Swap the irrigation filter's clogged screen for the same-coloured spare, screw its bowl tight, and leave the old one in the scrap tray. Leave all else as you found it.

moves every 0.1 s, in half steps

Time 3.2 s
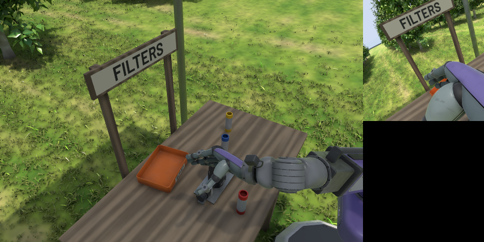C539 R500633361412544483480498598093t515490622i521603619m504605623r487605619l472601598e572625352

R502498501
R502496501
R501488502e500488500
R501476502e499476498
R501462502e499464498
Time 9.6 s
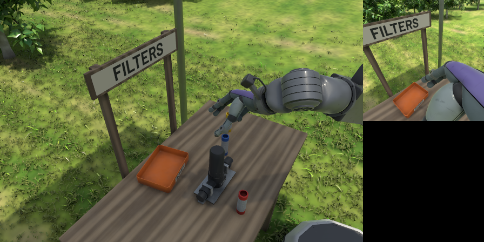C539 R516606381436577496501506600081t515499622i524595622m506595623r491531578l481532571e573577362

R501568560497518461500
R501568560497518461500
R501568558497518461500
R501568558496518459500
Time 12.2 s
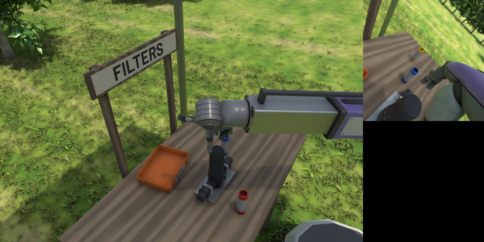C539 R519653410500600500546500589072t515504622i524591623m506591623r491531578l481532571e535604385

R517572509500528500500t500504500
R512560507500520500500t500502500i500496500r500500499
R505550503t500512500i499492501m500494500r500499497l501499497
R502542501t499500500i500499500m500497500r500500499l501500500
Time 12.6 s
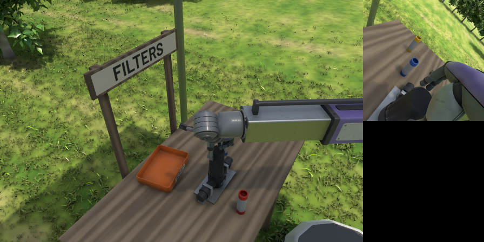C539 R521665411500600500556500583060t515510622i523584623m506586623r491531577l482532570e534614387

R502526501t500502500i500498500m500495500
Rt500502500i500496500m500494500r500501501
R502500501t500507500i500492500m500490500
Rt500510500i500492500m500495500
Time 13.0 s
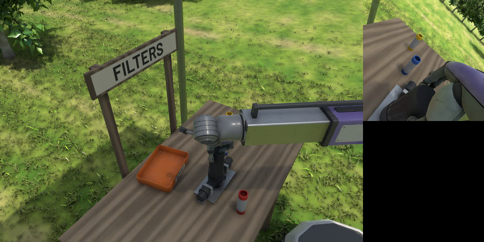C539 R521667411500600500555500583053t515512622i524581623m506581623r491532578l482532570e534617387

Rt500505500i500503500m500498500
Rt501513498i499498500m500492498r500499497l501500498
Rt502525493i499490499m500485496r500499496l502499496
Rt503530491i499484499m500481495r500499496
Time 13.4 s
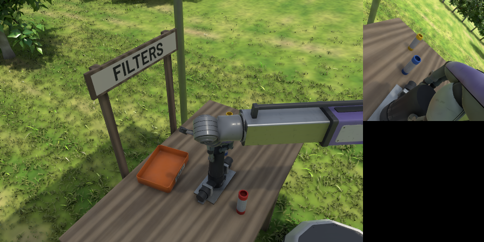C539 R521667411500600500555500583049t515516622i523581623m506580623r492531576l482532568e534617387

Rr500499496l502499496
R502498501501492502500t502531490i499484498m500479494r500499496l501499496
R502498501501476502500r500499496l501499496
R502498501500446500500r500499496l501499496
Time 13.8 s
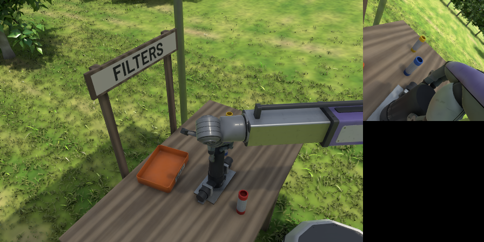C539 R521667411500600500548500588048t518516622i523580623m505579623r492530572l483530563e536618387

R501498502500412500500m500481495r500499496l501500496
R499496502500388500500
R499496502501376502500t496531491r500499496l501500498
R501498502501376502500t496532490r500499496l500501498
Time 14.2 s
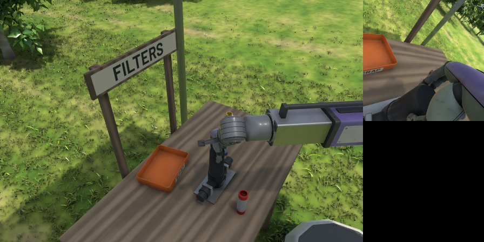C539 R521667411501600499479501598048t516516622i524579623m505579623r492529568l484530559e553617386

R502498501501376502500
R503498503501376502500t500532490i498487499r500500496l500501499
R503498503501376502500
R503498503499378502500
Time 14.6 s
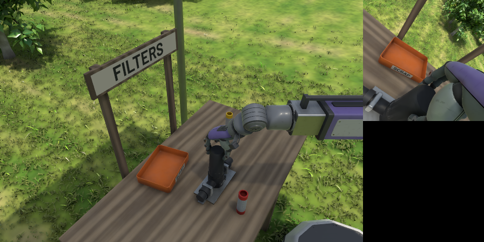C539 R521667411501600500421501561048t515516622i524579623m505579623r492528565l483531557e570617396

R501498504499376502500
R501498504499378502500
R499498504499378502500
R499498504496376501500
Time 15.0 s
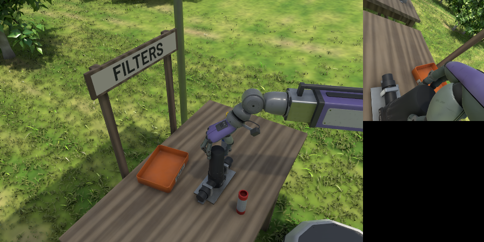C539 R521667411500600501403501477048t516515622i524579623m505578623r492528565l483531557e573617413

R499498504496376501500
R499498504496376501500
R499498502498374501500
R497496503498398499500
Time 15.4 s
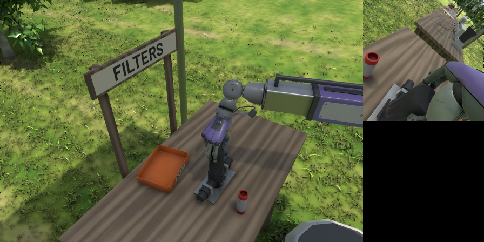C539 R522667411499600501448501414048t516515622i524579623m505578623r492528565l483531557e560617428

R497496503498440499500
hold
Rt496532490i498485499r500501498
hold
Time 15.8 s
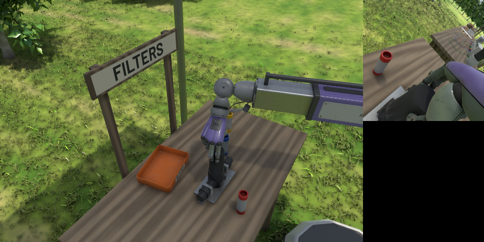C539 R521667411499600501463500407048t518516622i524579623m505578623r492529565l483531557e553617431

Rt497524494i498489499m501486496
R499498502498502499500t499509499i499496500m500495499r500499500
Rt501500500i500501500m500501500
Rt500499500
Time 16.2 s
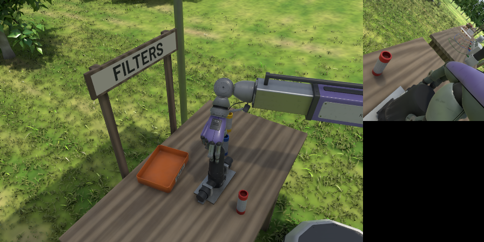C539 R521667411499600500462500407052t519514622i525581623m506580623r493528565l483531557e553617431

Ri500501500m500501500
Rt499500500m500501500
R502498501499508498500t499498500i499503500m500503500
R504498501500548500500t498495500i499505500m500504500r500500503l500500503
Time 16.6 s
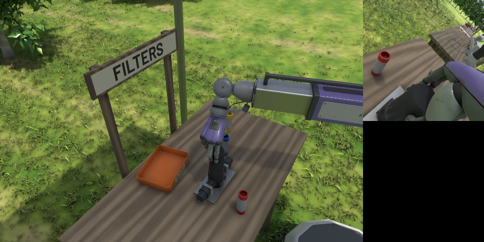C539 R521667411500600500459500409055t518512622i524583623m506582623r493528565l483531557e553617431

R504498501500592500500t497497500r499501506l499500505
R506498498500620500500t498499500i500502500l499501510
R504496499500626500500i500499500r499503507l500501506
R504496499501628502500t499501500i500498500r499502505
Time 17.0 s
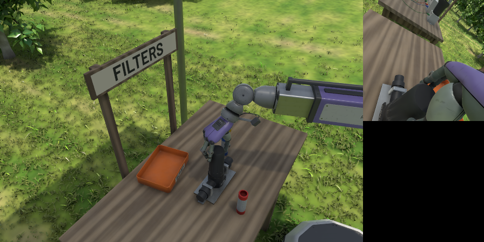C539 R521667411501600500413501451060t516510622i524586623m506584623r492529572l482531565e567617422

R504496499501630502500t499501500r500502505l500501502
R504498499501630502500r500501503l500501502
R502496499501630502500r500501503l500501505
R500496500502628501500
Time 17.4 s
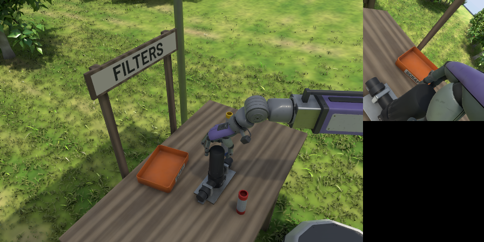C539 R522667411501600499409502541059t515511622i524584623m506584623r491532577l482533568e574617404

R500496500502630501500r500500501
R500496500502630501500
R502496501502632501500l500500501
R502498501502630499500
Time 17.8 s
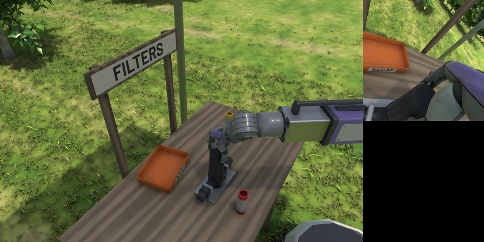C539 R521667411499600499469501595058t515511622i524584623m506584623r491532579l482533570e562617389

R502498501501630498500
R502498499501630498500
R502496499501622498500t500502500i500501500m501498500
R502498499501586498500t500505500i500497500m501495500
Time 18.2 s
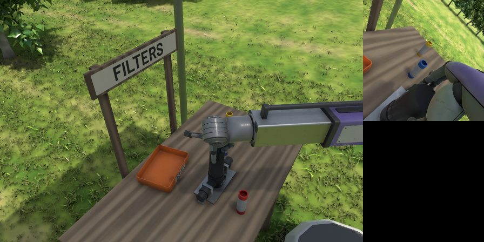C539 R521667411499600500546501589058t515511622i524585623m506583623r491532579l482532570e540617386

R502498501499542498500t500509500i500494500m500491500
Rt500509500i500491500m500495500
R502498501499502498500t500497500i500492500m500500499
Rt501509498i499499500m500494498r500499498l500500499
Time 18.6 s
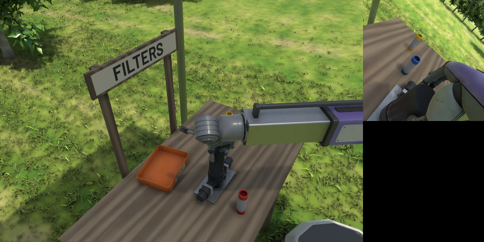C539 R521667411499600500555501583051t515514623i524580623m507581623r491532579l482532570e535617387

R502498499t502523494i499494500m499487497r500499496l501499496
Rt503534490i498488499m499482496
Rt503531491r500499496l502499496
R502496501500492500500t502531490i498485498m499480495r500499496l502500496
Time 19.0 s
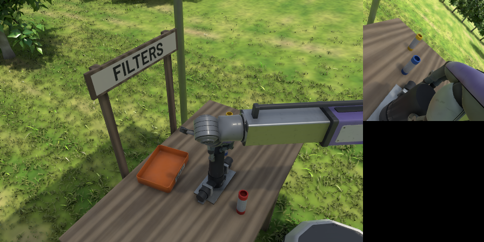C539 R521667411500600500555500583049t516517622i524580623m506580623r492531575l483531566e535617387

R502496501500454500500r500499496l501500496
R502496501500410500500r500499496l501499496
R504496501501380502500r500499496l500499496
R504496501501372502500r500499496l500500496
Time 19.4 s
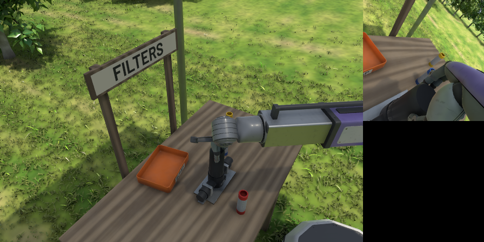C539 R521667411500600499502501600048t516516622i523580623m505579623r492529570l484531560e547617385

R504496501501372502500
R502496501501372502500t501531490i500486499r500499496l500500498
R502496501501372502500
R502496499499370502500t500531490r500500496
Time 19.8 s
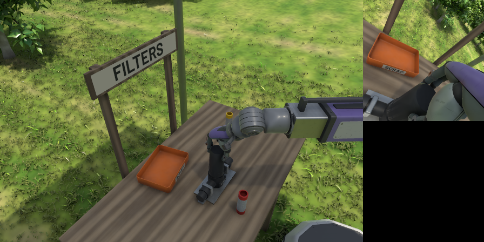C539 R522667411501600500427501569048t516516622i524580623m506580623r492528567l483531557e567617393

R502496501499370502500
R502496501499370502500
R502496501499370502500
R502496501499372502500
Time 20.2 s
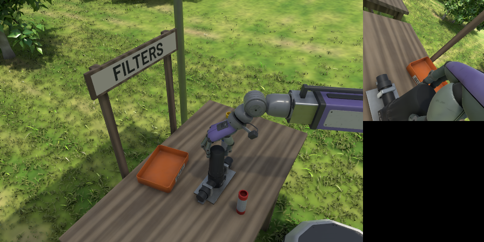C539 R522667411501600501400501492048t514516622i524580623m506580623r492528565l483531557e574617410

R501496502496370501500
R501496502496370501500t501524494i499490499m500485496
R500496500496370501500t500508499i500497500m500495499r500500499
R500496500498378501500t500499500i500501500m500501500r500500501
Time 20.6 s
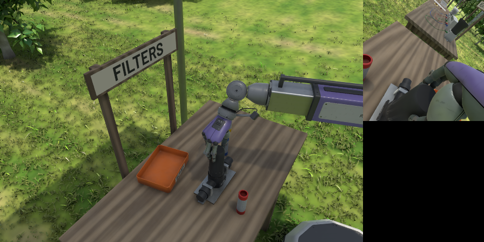C539 R522667411499600501430500428049t514516622i524579623m506580623r492528565l483531557e563617426

R500496500498414499500r499500500
R502496501498456499500i500501500m500501500r500500499
Rt499500499i500502500m500501500r500500499
R502498499498506499500t499498499i500503500m500503500
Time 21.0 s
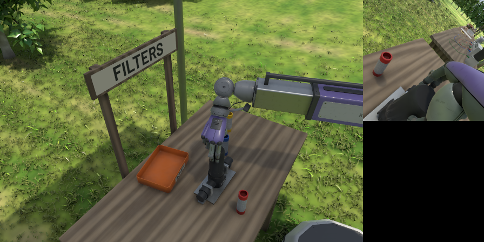C539 R522666411499600500463500407053t515513622i524581623m506581623r492528566l483531557e553617431

R500498500499546498500t499496499i500504500m500504500
R502498499500590500500t499496500i500502500
R504498501500620500500t499498500m500501500r500500501
R504496501500628500500t500500501r500500503l500499505
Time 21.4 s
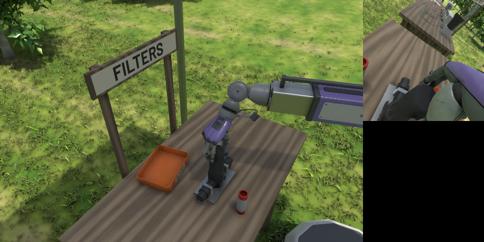C539 R521667411501600500419501441060t514509621i524584623m506585623r492528566l483531557e564617426

R502496501500630500500r499502509l500501508
R502496499501632502500t501501500l500500506
R502496499501630504500t501501500m501500500l499502509
R502496499501630504500r500501503
